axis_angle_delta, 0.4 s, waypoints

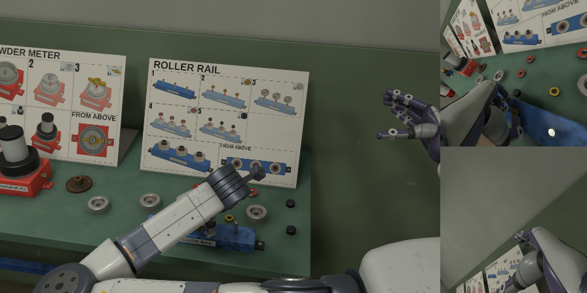R 499 -32 1179, 38 92 4, 87 -38 31, 96, tips 15 -12 123, 21 106 124, 4 106 125, -13 107 122, -28 104 102. L 451 350 911, 0 0 -100, -79 -61 0, 10, tips 18 -29 107, 18 -63 108, 7 -45 63, -10 -42 56, -22 -42 51. Base. Camera -279 346 1640, 82 -4 -57, -4 -100 2

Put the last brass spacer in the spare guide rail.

right position: 0.0 0.0 0.0
left position: 2.7 -3.1 4.1; rotation: 0.39 -0.37 0.84 0.9; gripper: 1.8; thumb: -0.1 0.5 0.0; index: -0.1 -0.7 0.0; middle: 0.0 0.1 0.9; ring: 0.0 0.1 0.8; little: 0.0 0.2 0.5
base: 0.0 0.0 0.0
